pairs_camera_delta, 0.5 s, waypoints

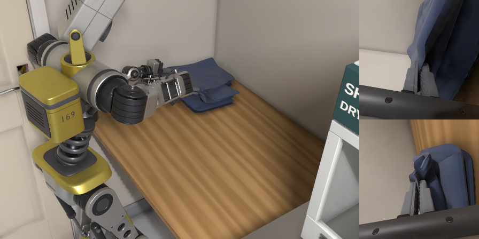R 67 -121 1840, 89 5 46, -27 86 43, 5. L -31 -209 1958, 83 -8 55, -22 86 46, 7. Base. Camera 1900, 1 -80 -60

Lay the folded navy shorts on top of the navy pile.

R: position x=-16 y=+21 z=+2 rotation rx=-0.6 ry=-0.6 rz=+0.9 grip=-5 | L: position x=-18 y=+21 z=+2 rotation rx=-1.1 ry=-1.2 rz=+0.9 grip=-1 | base forward=+0 left=+0 turn_left=+0.0
